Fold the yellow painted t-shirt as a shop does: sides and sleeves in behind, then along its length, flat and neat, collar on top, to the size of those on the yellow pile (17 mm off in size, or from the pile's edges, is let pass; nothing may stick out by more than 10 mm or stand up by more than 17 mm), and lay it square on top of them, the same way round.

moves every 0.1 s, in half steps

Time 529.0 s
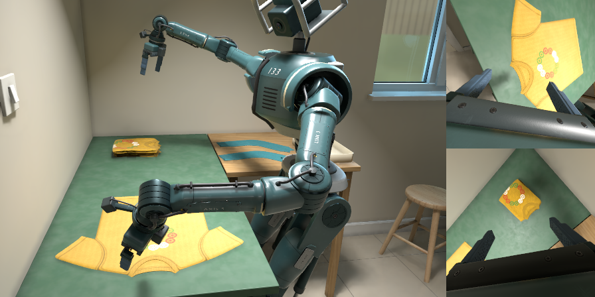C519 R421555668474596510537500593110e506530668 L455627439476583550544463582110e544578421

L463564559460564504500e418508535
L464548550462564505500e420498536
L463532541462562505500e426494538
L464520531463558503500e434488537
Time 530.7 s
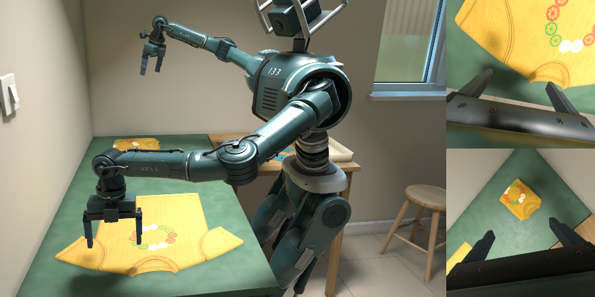C519 R421556667474596510538501593104e505530668 L437636452500600500598500518102e510572440

R500520472499508497460 L500502500500500500460
R499524463499508497460 L500502500500498500460
R497530452498510499460 L500504500500500500460
R497538445496514499460 L500504500500500500460
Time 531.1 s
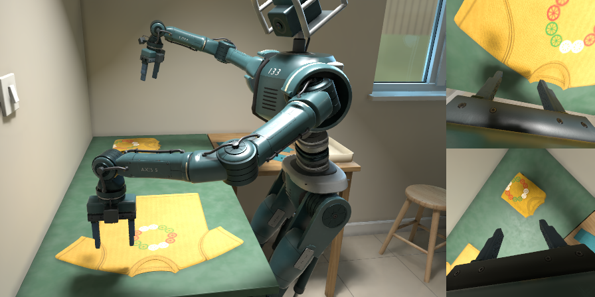C519 R421562658476597511544501590068e505532667 L437636452500600500598500518066e510572440

R498544437495516496468 L500504500
R497548428495518496500 L500506500
R498552422497518497500 L500506500
R498552422497518497500 L500504500
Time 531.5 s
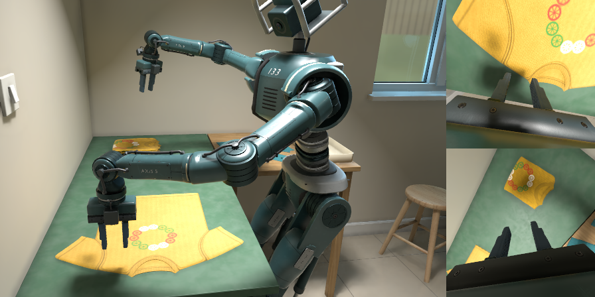C519 R421573643481598511556502583041e501533665 L437637452500600500598500518040e510573440

R498552422494520498500 L500504500
R498552422494520498500 L500506500
R498552422495518496500e466500472 L500506500
R498552422495518496500 L498504499
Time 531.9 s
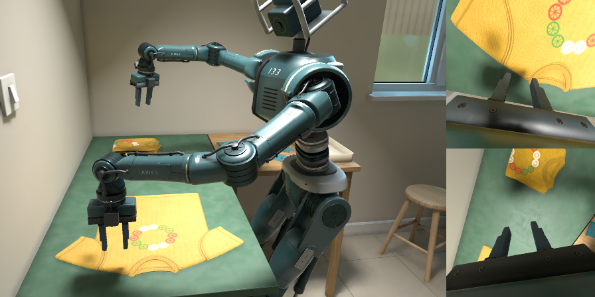C519 R420584626485598510567503574041e494534660 L437638452500600500598500518040e510573441

R498552422494520498500 L499504497
R498554422494520498500 L500504500
R498552422495518496500 L500506500
R498552422497518497500 L500506500
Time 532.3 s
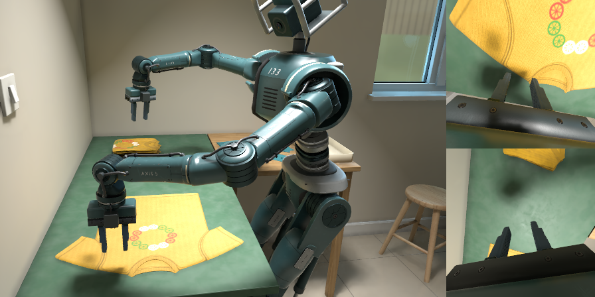C519 R420596609489599508578503563041e486536652 L437639452500600500598500518040e510573441

R498552422497520497500 L500506500
R498552422494520498500 L500504500
R498552422494518498500 L500504500
R498552422495518496500e468514445 L500504500
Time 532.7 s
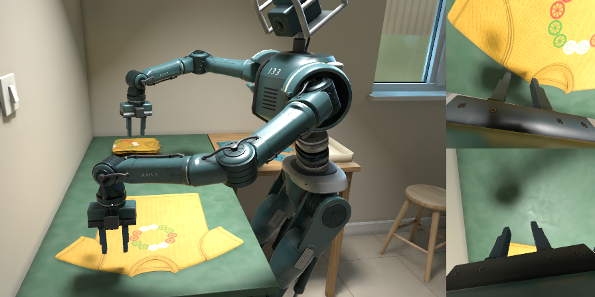C519 R420607592492599507586503551041e478541642 L437640452500600500598500518040e510574441

R498552422495518496500e470518444 L500506500
R498552422494518498500 L500506500
R498552422496518499500 L499506502
R498552422496520499500 L499506502
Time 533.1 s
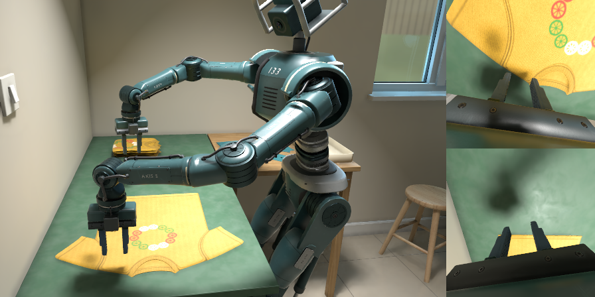C519 R419619575496600504592502538041e471546628 L436642452500600500598500518040e510574442

R497552424495520496500 L500506500
R498550426495518496500
R499546431496516499500 L500504500
R498540437496514499500 L500504500
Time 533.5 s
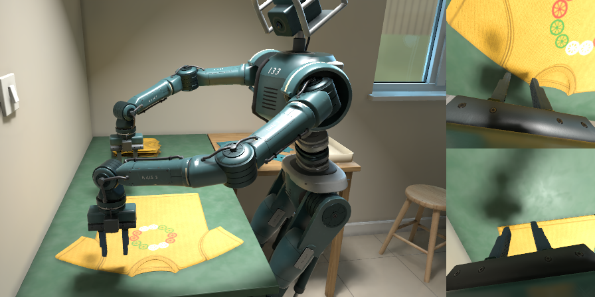C519 R419629559499600502597501525041e468553614 L436643452500600500598500518040e510574442

R498534450496512499500
R499528459498510499500 L500502500
R499520470498506499500
R500514477498504499500 L500502500
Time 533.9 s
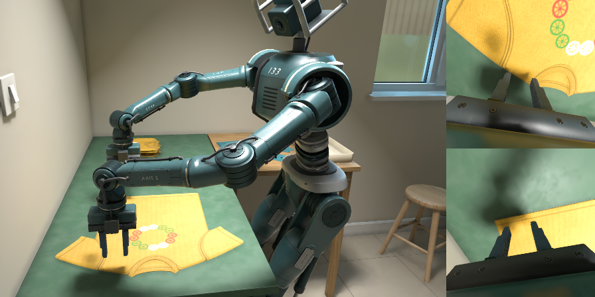C519 R418635551500600500598500519041e468558604 L436643452500600500598500518040e510575442

R501508487
hold
hold
hold
R499504502 L500502500
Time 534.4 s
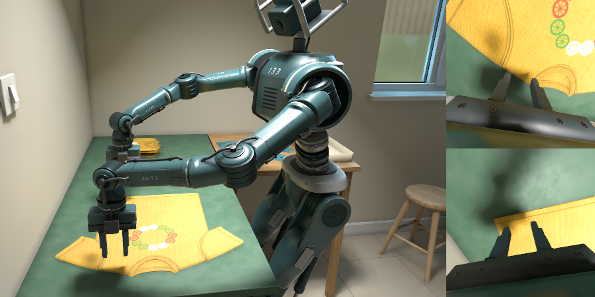C519 R419635550500600500598500519041e468559602 L436643452500600500598500518040e510575442

R499510502 L500506500
R500516500500502500500 L502510501
R501520498 L502514501
R502526501 L502516501
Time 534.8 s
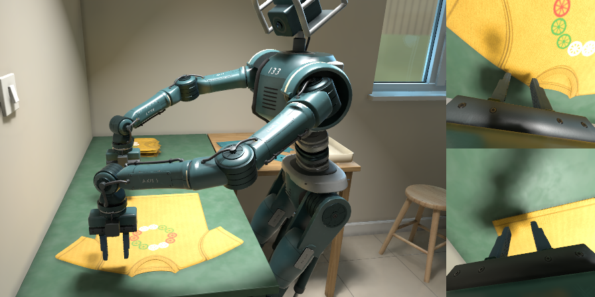C519 R419639550500600500598500518041e469561601 L437646452500600500598500518040e510576443

R502532501 L502518501
R500534500 L502522501
R500534500 L502522501
R502534501 L502522501
